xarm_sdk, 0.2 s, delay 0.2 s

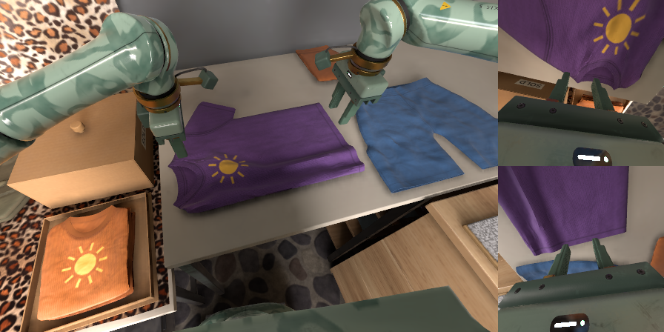R 536 -279 201, 7 2 -100, 99 12 8, 42. L 492 92 199, 7 1 -100, -99 -11 -7, 42. Base. Head -8 56. Camera 169 -10 564, 55 -8 -83, -14 -99 0
right.set_servo_cartesian([535.9, -279.4, 200.6, 175.6, -0.8, 97.0])
right.set_gripper_position(327)
left.set_servo_cartesian([491.8, 92.5, 198.9, -176.0, 0.2, -83.7])
left.set_gripper_position(325)
base.move(0.0, 0.0, 0.0)
head.move(-8.1, 56.0)

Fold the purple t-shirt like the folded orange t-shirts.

right.set_servo_cartesian([578.0, -273.6, 187.7, 179.3, -0.7, 97.0])
right.set_gripper_position(362)
left.set_servo_cartesian([532.5, 97.6, 186.8, -179.7, 0.0, -83.7])
left.set_gripper_position(361)
